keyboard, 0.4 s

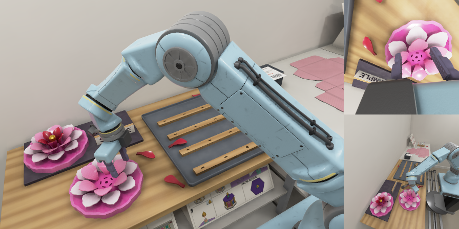R -182 515 503, 15 99 -7, -31 -2 -95, 55. Base. Camera 615, -5 59 81, 100 8 0

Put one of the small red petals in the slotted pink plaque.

> d35 f1 w31 i5 q2 j15 x21
